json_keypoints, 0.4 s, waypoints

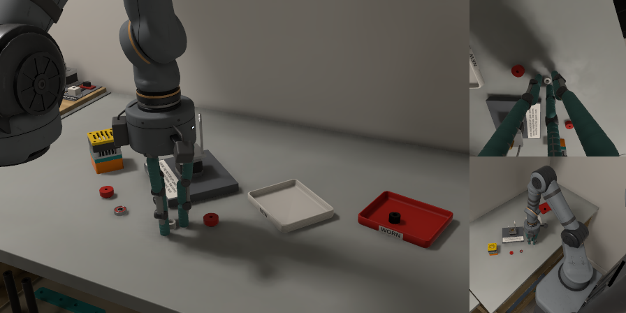R 439 -110 14, -1 0 -100, -99 -11 1, 26. Base. Camera -217 -584 535, 78 42 -46, 46 -89 -3
{"arm": {"points": [440.5, -109.8, 133.5, 462.1, -107.8, 13.3, 416.8, -112.8, 13.7]}, "base": [0.0, 0.0, 0.000]}

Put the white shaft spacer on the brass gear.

{"arm": {"points": [439.7, -110.5, 132.5, 453.6, -108.8, 12.5, 425.3, -111.9, 12.6]}, "base": [0.0, 0.1, 0.000]}
